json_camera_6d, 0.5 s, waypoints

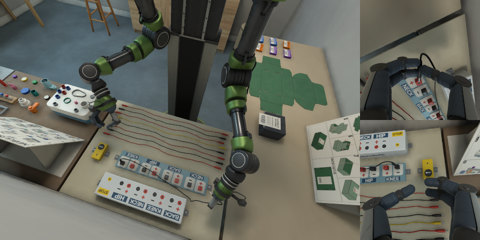R -335 36 740, -20 90 39, -96 -26 10, 17, tips 0 -18 129, 12 16 131, -12 17 131. L 152 327 687, -7 68 73, -70 49 -52, 0, tips 0 8 126, 12 -8 130, -12 -9 130. Base. Camera 810, 6 -52 -85
{"right": {"position": [-0.335, 0.036, 0.740], "rotation": [-0.191, 0.359, -0.914, -0.962, -0.255, 0.101], "gripper": 0.017, "thumb": [0.000, -0.018, 0.129], "index": [0.012, 0.016, 0.131], "middle": [-0.012, 0.017, 0.131]}, "left": {"position": [0.152, 0.327, 0.687], "rotation": [0.707, 0.554, -0.440, -0.704, 0.486, -0.518], "gripper": 0.000, "thumb": [0.000, 0.008, 0.126], "index": [0.012, -0.008, 0.130], "middle": [-0.012, -0.009, 0.130]}, "base": [0.000, 0.000, 0.000]}

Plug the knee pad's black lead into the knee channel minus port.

{"right": {"position": [-0.335, 0.036, 0.740], "rotation": [-0.190, 0.359, -0.914, -0.962, -0.255, 0.100], "gripper": 0.017, "thumb": [0.000, -0.018, 0.129], "index": [0.012, 0.016, 0.131], "middle": [-0.012, 0.017, 0.131]}, "left": {"position": [0.097, 0.300, 0.649], "rotation": [0.387, 0.400, -0.831, -0.900, -0.031, -0.434], "gripper": 0.000, "thumb": [0.000, -0.008, 0.114], "index": [0.012, 0.008, 0.119], "middle": [-0.012, 0.008, 0.119]}, "base": [0.000, 0.000, 0.000]}
